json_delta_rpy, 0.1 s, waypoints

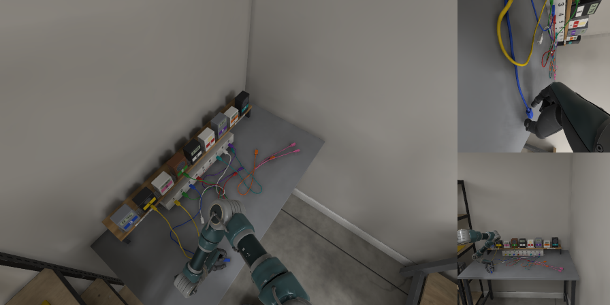R 266 -342 16, -69 -6 -72, 9 -100 0, 16, tips 15 25 124, 15 69 126, 7 43 74, -10 40 66, -22 39 60. Base. Camera 225 -186 1119, 7 -55 -83, -99 -13 0

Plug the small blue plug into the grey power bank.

{"arm": {"position": {"x": 0.4, "y": 0.8, "z": -3.3}, "rotation": {"roll": -0.2, "pitch": -0.1, "yaw": 1.3}, "grip": 0.08, "thumb": {"thumb_x": -0.4, "thumb_y": 4.6, "thumb_z": 0.0}, "index": {"index_x": 0.6, "index_y": -8.7, "index_z": -0.6}, "middle": {"middle_x": 0.0, "middle_y": 0.1, "middle_z": 0.2}, "ring": {"ring_x": -0.1, "ring_y": -0.5, "ring_z": -0.8}, "little": {"little_x": 0.3, "little_y": 0.0, "little_z": 0.1}}, "base": {"forward": -0.1, "left": 0.0, "turn_left": 0.0}}
